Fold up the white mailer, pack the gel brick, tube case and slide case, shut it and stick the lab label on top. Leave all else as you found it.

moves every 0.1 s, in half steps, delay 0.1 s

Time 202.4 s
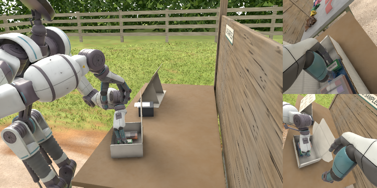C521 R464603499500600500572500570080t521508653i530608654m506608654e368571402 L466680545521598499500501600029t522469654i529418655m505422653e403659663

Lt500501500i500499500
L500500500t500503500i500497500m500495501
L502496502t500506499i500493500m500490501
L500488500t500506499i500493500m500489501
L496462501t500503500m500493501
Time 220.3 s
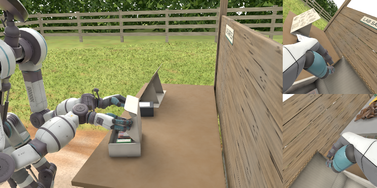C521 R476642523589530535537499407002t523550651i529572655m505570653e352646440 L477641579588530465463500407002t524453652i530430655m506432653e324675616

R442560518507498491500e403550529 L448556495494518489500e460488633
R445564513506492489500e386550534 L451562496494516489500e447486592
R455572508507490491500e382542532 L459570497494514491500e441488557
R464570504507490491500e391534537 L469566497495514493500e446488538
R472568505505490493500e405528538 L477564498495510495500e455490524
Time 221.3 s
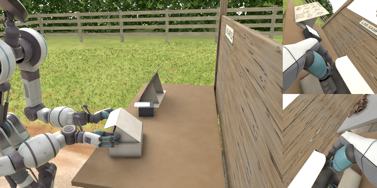C521 R459663523592513538538500408002t522549651i529571655m505571653e314662455 L462662581588513455454500411002t520452651i531430655m507431653e304671638

hold
Rt501510497i500490497m501496499 Lt505481493i498518494m500505498
R501508506t501500500i500499500m500499500e491504508 L502504498t505483494i498516494m500504498
Rt500499500i500501500m500501500e482508515 L502504502t505485495i499515495
R501506506e481508519 L503504506t505486495i499514495m500503499
Rt499500499i500500499m500502499e483506517 L503500506i499513495m500502499
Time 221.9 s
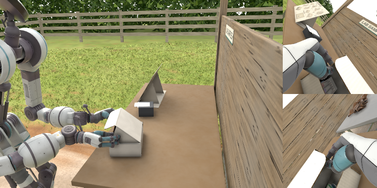C521 R459663524591514538539500408005t523547652i529573655m505571653e312663457 L462663581588513454454500411002t521453652i530430655m506432653e304671638

R500502502500498500500m500502500e481506519 L503502506t504487496
R498504502t499495500i500503499m500505500e479508520 L503504504i500511496
R496500501t499488501i500509499m500509501e479508522 Lt504488496
R482500503t499485502i500513499m500512501e470504515
R460500503t500485501i500515499m500514501e465494496
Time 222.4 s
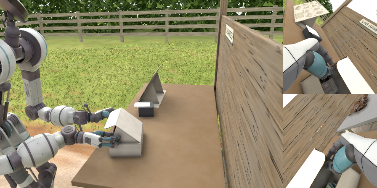C521 R459663524591514539540500408016t522542652i529579654m505577653e308664462 L462662583587514453453500412001t522453652i530431655m506432653e304671641

R454496490495492507500t500487501i500511500m501514501e478470443 L500502500t504488496m500501500
R470486465485478517500t500488501i500508501m501512501e506438379
R497474448478468524500t500488500i500507501m500510500e530416353 Li499510496
R517472442476464528500t500488500i500509501m500509500e539412361
R525474447476464528500t500492500i500506500e546410379
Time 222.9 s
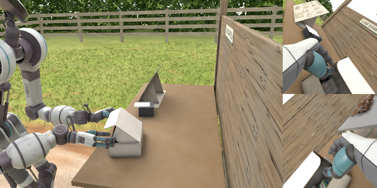C521 R451661519584526548550497414056t521521653i529597654m506597655e305655445 L462662583587514453453500412001t522453652i530431655m506432653e305671641

R528474449476464526500e558398378
R528470453476464524500e577378377
R528472461474466525500e586366384
R525470467473466523500
R526470471471466523500
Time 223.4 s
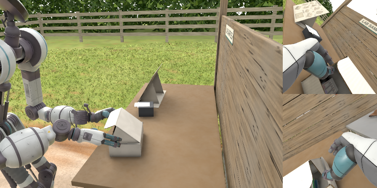C521 R457656508558553562575496434070t521513653i530603655m506603655e321628415 L462662583587514453453500412001t523453652i530432654m506432653e304671641

R524472476471464521500
R522466488468464518500
R520464501466462514500
R520464509464462514500
R520462513462460515500
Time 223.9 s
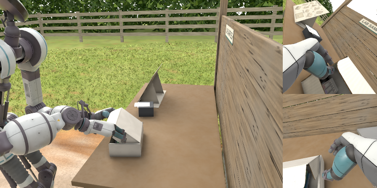C521 R461648504529576558592495460070t521513653i530603655m506603655e339603402 L462663583587514453453500412001t523453652i530432654m506432653e304670641

R521460519458456513500
R520456523456454514500
R521456529452452514500
R521452539446446515500
R517452554442446518500
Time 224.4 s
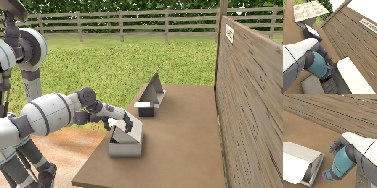C521 R465639507502595531600499497070t521513653i530603655m506603655e360595405 L462663583587514453453500412001t523453652i530432654m506432653e304670641

R502468585454468514500e640500582
R482496619469498509500e626522594 Lt502488496i500509497
R464520636484522503500e607546604
R460526637494536499500e590558611
R467536625500536498500e571562608
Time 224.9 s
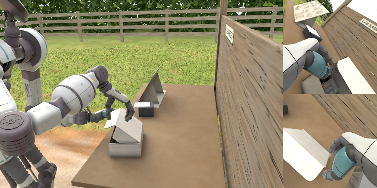C521 R463634528488599499598513513070t521513653i530603655m506603655e391598425 L462663583587514453453500412001t523453652i530432655m506432653e304671641

R478540609502528498500e556556600
R493544578500516498500
R504540548
R508526521
hold
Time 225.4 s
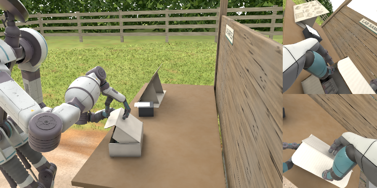C521 R459644552489599500599511493070t521513653i530603655m506603655e404610446 L462663583587514453453500412001t523453652i531432655m506432653e304671641

hold
hold
R500508500501502496500 Lt501493498i499505499m500501500
R502512502501504494500 L498500500t500499500i500501500m500501500
R500512500 Lt500501500i500499500m500499500
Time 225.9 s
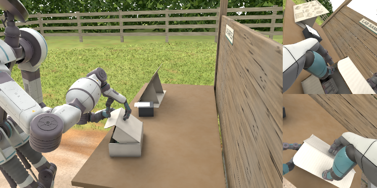C521 R460645553489599500599511493070t521513653i530603655m506603655e403611446 L462663583587514453453500412001t523453652i531432655m506432653e304671641

R500506500
Lt500500499i500499500m500498500
R500504500500500500500 L494500499t500501500i500499500m500498500
R500508500499500494500m500499500 L472500501t501504500i500495500m500495500
R498514500500500486500 L452498506502502500500t500510501i500488499m500491501
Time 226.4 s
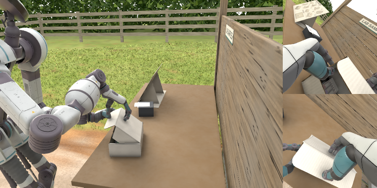C521 R460647553492600501599508492070t521513653i530603655m506604654e403612446 L461663583587514453452500412006t523455652i531429655m506430653e304670641

R502520500499500480500 L455490524507512507500t499512501i500486499m500488501e470474574
R504524499498500476500 L476480541512524512500t498513501i499487500m500487501
R508524501499500480500m499499500 L506476550517532515500t499512500i499490500m500488500e540454651
R509524503500500486500t500501500 L524480547517534517500t499507500e556452639
R508520501500500490500 L534478543517532517500i500497500e572444636
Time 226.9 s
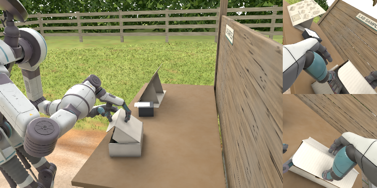C521 R461651553508600499599492492071t521512653i530603655m506603654e399615445 L454660589579524443441503419039t522471653i530412654m506413654e301664661

R506520499500500490500 L533476539517532515500t500501500
R504520497498500490500m501500500 L534476543519530515500
R502520500498500490500e493506495 L535478551525530514500
R502522500500500490500t500502500e493506495 L536482557529530513500
R502522498500500490500e489508496 L536484559530532511500
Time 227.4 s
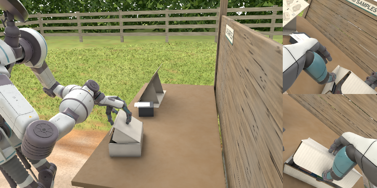C521 R463654553515599498598484492071t522512653i530603655m506603654e398617444 L460656597560541431423505436045t521475653i530409654m506409654e323644696

R500522498500502490500e487512498 L532488568535526504500
R496526499500502488500t501503500 L526500595554516485500
R492532499500500488500 L513520613569506466500e469454534
R490528500498500490500i501501500 L505532615572498455500e438498506
R490524502499500492500t500504500 L504532605567496452500e426530484
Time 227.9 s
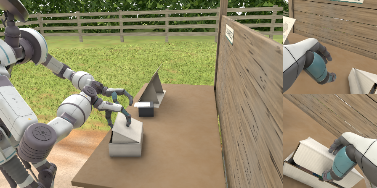C521 R463660553526597498596474492072t521511653i530603654m506604654e394620444 L468656620550567445414531460045t521475653i530409654m506409654e334617717

R494518501500500502500 L506532594559494455500e424548468
R498514500502500512500t500505500i500498500m500499500 L504534584552496461500e426558460
R504502499501500518500t500507500i500495500m500498500 L503530579549496463500e431560451
R498504500502500524500t500506500 L507538576547496466500e445560449
R492500501503500528500 L516540572543494466500e478544463
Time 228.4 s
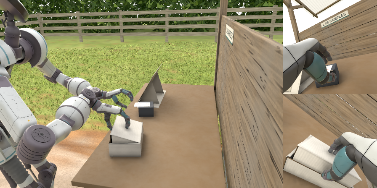C521 R461663553524597498597476492070t522514653i530603654m506605654e394621444 L470663645576562480435574485045t521475653i530409654m506409654e317627712

R482508501503500530500t500505500i500496500m500496500 L525546554534496474500
R478508502501500528500i500497500 L533536527
R478508502500500526500t500495500i500502500m500497500 L530524507505500495500
R478510500502500524500i499504500 L516514497
R480512499501500520500 L504504499
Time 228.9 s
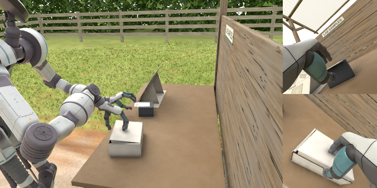C521 R457664554502600500600498492064t522518653i530601655m506603654e396620445 L477671656587550495450587503045t521475653i530409654m506409654e317634706

R486510500501500516500
R494508501500500512500t500499500
hold
Rm500501500
Ri501498500
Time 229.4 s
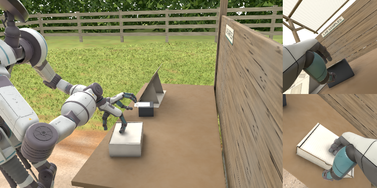C521 R453666554490599501599510492071t521513653i529606654m506603654e396620446 L478671656587550495450587503045t521475653i530409654m506409654e318635705

Ri501498500
R500498500t500501500m500499500 L502500500t500498500i500501500m500501500
R500474500500498500500t500505500i500495500m500495500e510482496 L512498500t500495500i500504500m500504500
R503444495500494500500t500508500i500492500m500492500e514468489 L526496498500498500500t500495500i500504500
R520436476502470498500t500510500i500490500m500490500e502446455 L530494497t500496500i500504500m500504500
R534456452502442500500t500511500i500490500m500489500e478434421 L522498498t500496500i500504500m499504500
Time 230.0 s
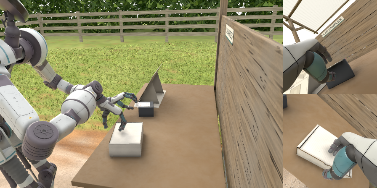C521 R453661553490600501599510493062t521517653i530600654m506599654e398617445 L480670656587550495450587503038t521471653i530412654m506412654e319636704

R545474433504422497500t500510500i500490500m500489500e461426401 L512498498i500504500m499504500
R549484429506416497500t500509500i500489500m500489500e456426408 Lt500496500i500504500m500504500
R547494431506418497500t500509500i500489500m500489500e465424423 Lt500496500i500504500m500504500
R546492435506424497500t500509500i500495500m500495500e476428441 L500500502t500496500i500504500m500504500
R543494440506430497500t500504500i500495500m500496500 Lt500496500i500504500m500504500
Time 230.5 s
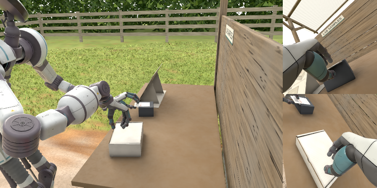C521 R463654539493600496585508552030t522532653i530583655m506581655e391600425 L483670655587550495450587502027t522465653i530418654m506418654e321637703

R541496442506432499500t500504500i500496500 Lt500496500i500504500m500504500
R541496444506434497500t500502499i500497499 Lt500496500i500504500m500504500
R541494444506434497500t500501500i500499500 Lt500496500i500505500m500505500
R538498447504438497500t500501500 Lt499496500i500505500m500505500
R535496454502442500500 Lt499496500i500505500m500505500
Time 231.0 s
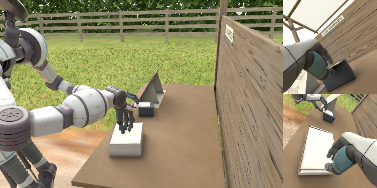C521 R473653525498600497541504591019t522538653i530577654m506577655e389591420 L483670656587550495450587502014t522459653i530425655m506425654e322637703

R527498465502456500500 Lt500496500i500505500m500505500
R518498477500470500500 Lt500496500i500505500m500505500
R510500486500484500500 Lt500495500i500505500m500505500
R503500495 Lt500499500i500501500m500501500
Lt501496498i500503498m500501499
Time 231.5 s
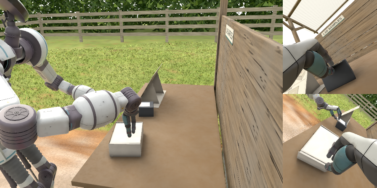C521 R479652517500600498508502600018t522539653i530578655m506577655e393591423 L483670656587550496450587502002t521454654i530432655m506432655e321637703

Lt501492497i500506497m500502498
Lt501489496i500508497m501504498
Lt501491497
hold
Lm500504498
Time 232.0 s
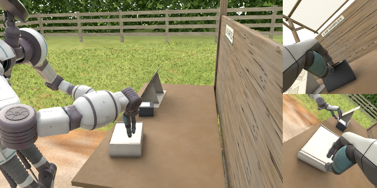C521 R479652516500600498508502600018t522539653i530578655m506577655e393591423 L483670656587549496451587502000t522451652i530432654m506432654e322637703

hold
L498500500
L498494500
L498484500m500504498
L498474498m500504498
L498462498
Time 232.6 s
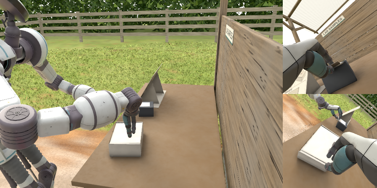C521 R479652516500600498508502600018t522539653i530578655m506577655e393591423 L484668656587550495450587502000t522451652i530433654m506433654e321637703

L498454500
L500446500
L500442500
L499440480e505478519
L493448444e514488510
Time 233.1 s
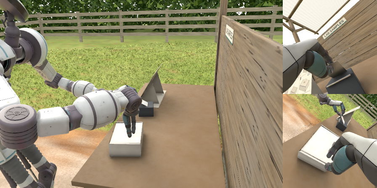C521 R479652516500600498508502600018t522539653i530578655m506577655e393591423 L483656656586550496450587502000t522450652i530434654m506433654e320634706

L488462407e521510492
L483478379500502500500e524532472
L483486367e527548457
L481488363e527554447
L481490363500502498500e530558440
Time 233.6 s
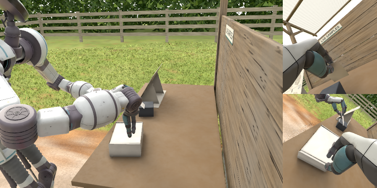C521 R479652516500600498508502600018t522539653i530578655m506577655e393591423 L479648630586550495450586503000t522450652i530434654m506433654e325637703

L481488363e531560432
L481490363e532560426
L481488363500502500500e531560418
L481490363e530558412
L481490363e531556406
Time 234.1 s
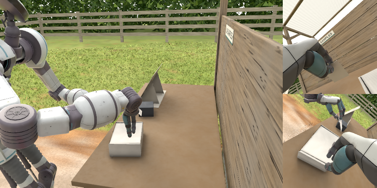C521 R479652516500600498508502600018t522539653i530578655m506577655e393591423 L474646596587550495450587503000t522450652i530434654m506433654e333652685

L481488363e530552402
L481490365e527550396
L482490371500504500500i499506498e523542399
L482492383t500494499e518534406
L486492405e515524422
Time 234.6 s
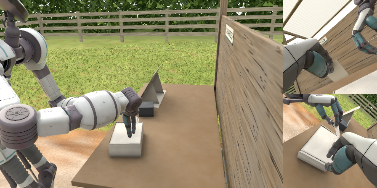C521 R479652516500600498508502600018t522539653i530578655m506577655e393591423 L469643562586550494450587504000t522450652i530434654m506433653e340666659

L490496431e512516441
L495498458t500493498i500507498m500504499e508508466
L497500480
hold
Lt500492497i500508497m501505498
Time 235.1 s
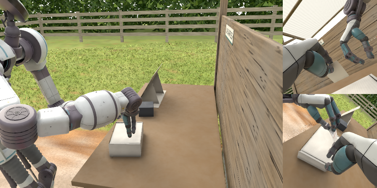C521 R479652516500600498508502600018t522539653i530578655m506577655e393591423 L467642549586550494450587504000t521451653i529435654m505434654e342670646

hold
L500502502
L500518500
L500534500
L500542500
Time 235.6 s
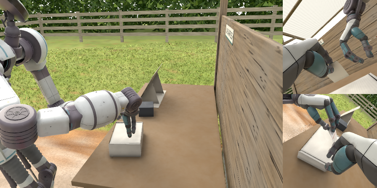C521 R479652516500600498508502600018t522539653i530578655m506577655e393591423 L467644549586550493450587504000t521451653i530435654m506434654e341670646

R499500504 L498538500
R502502522 L494534501
R504508546e522502523 L488528500e489500508
R505512574 L486526502
R506514594 L488526502
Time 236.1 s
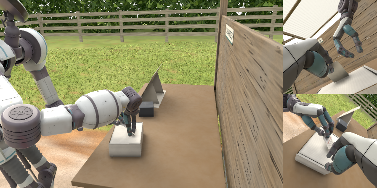C521 R479653522500600498508502600018t522539653i530578655m506577655e395592425 L465653549587550493451587504000t521451653i530435654m506434654e338670646

R506516607 L488528502
R506518607e549516561 L488526500
R507526588 L490526500
R506536560 L492528499
R503542530 L494520501
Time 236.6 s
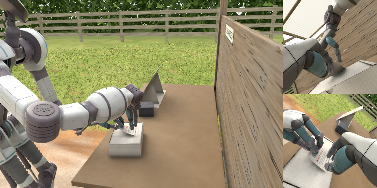C521 R481658546499600498508503600018t522539653i530578655m506577655e406596439 L463659550587550493450587504000t521451653i530435654m506434654e334670647

R500540510
R500534500
R498528498
R500522500
R500522500
